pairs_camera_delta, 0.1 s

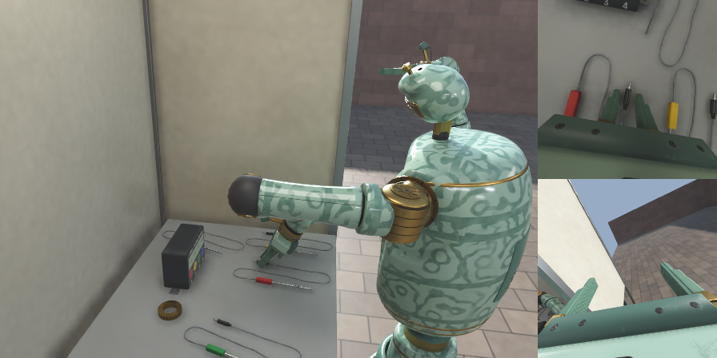R 408 -378 1492, -100 0 10, 9 -25 96, 110. L -16 236 1239, -55 70 45, 24 -38 89, 26. Base. Camera 735, 3 -91 -41

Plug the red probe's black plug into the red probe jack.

R: position x=+0 y=+0 z=+0 | L: position x=+0 y=+0 z=+0 grip=-26 | base forward=+0 left=+0 turn_left=+0.0
